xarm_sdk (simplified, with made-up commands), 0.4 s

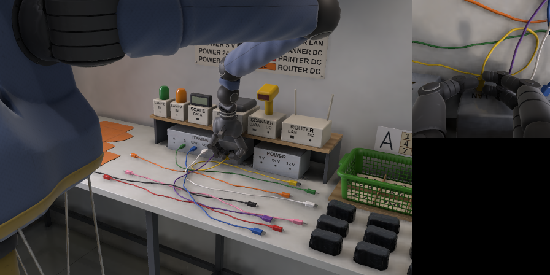R 814 -221 35, 18 6 -98, -1 100 6, 6, tips 0 -17 159, 15 11 160, -15 13 161. Base. Camera -550 -763 662, 85 39 -35, 42 -91 0
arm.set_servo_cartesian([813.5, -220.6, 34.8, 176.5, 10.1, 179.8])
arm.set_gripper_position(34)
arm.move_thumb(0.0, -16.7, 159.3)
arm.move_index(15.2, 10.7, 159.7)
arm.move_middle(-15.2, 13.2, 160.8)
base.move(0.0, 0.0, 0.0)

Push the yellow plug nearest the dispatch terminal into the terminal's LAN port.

arm.set_servo_cartesian([815.5, -220.7, 34.7, 176.4, 10.4, 179.8])
arm.set_gripper_position(0)
arm.move_thumb(0.0, -1.7, 150.4)
arm.move_index(15.2, -0.3, 153.8)
arm.move_middle(-15.2, 0.1, 154.0)
base.move(0.2, 0.0, 0.0)
